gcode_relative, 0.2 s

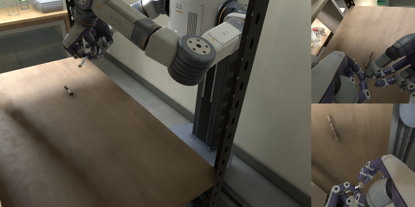R 513 -54 964, 66 74 -14, -27 5 -96, 24, tips 15 27 124, 24 66 125, 6 67 126, -10 40 64, -21 39 58. L 534 -31 950, -30 0 -95, -74 64 23, 0, tips 18 -39 106, 19 -52 108, 6 -45 63, -10 -42 56, -22 -42 51. Camera 787 706 1279, -48 -67 -56, -81 58 1

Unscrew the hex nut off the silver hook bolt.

T1 G91 G1 X0.2 Y-0.3 Z0.0 A13.7 B16.1 C-1.4 S24.5
T1 M100 (middle) 0.0 -1.1 0.6
T1 M100 (ring) 0.0 -0.4 1.1
T2 G91 G1 X0.7 Y-0.8 Z-0.2 A-5.2 B-6.4 C1.5 S0.2
